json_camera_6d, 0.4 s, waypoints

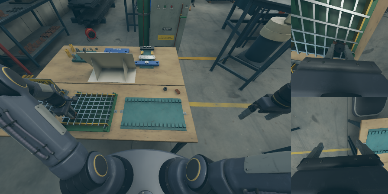R 497 90 512, 0 60 80, -100 -2 2, 110. L -476 110 734, 0 60 80, 10 80 -60, 31. Base. Camera 723, 0 -60 -80
{"right": {"position": [0.497, 0.090, 0.512], "rotation": [-0.029, 0.800, -0.600, -1.000, -0.023, 0.016], "gripper": 0.110}, "left": {"position": [-0.476, 0.110, 0.734], "rotation": [0.995, -0.078, 0.058, 0.097, 0.796, -0.598], "gripper": 0.031}, "base": [0.000, 0.000, 0.000]}

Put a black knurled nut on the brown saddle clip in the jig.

{"right": {"position": [0.497, 0.090, 0.512], "rotation": [-0.029, 0.799, -0.600, -1.000, -0.023, 0.017], "gripper": 0.110}, "left": {"position": [-0.476, 0.111, 0.735], "rotation": [0.709, 0.567, -0.419, -0.705, 0.570, -0.421], "gripper": 0.000}, "base": [0.000, 0.000, 0.000]}
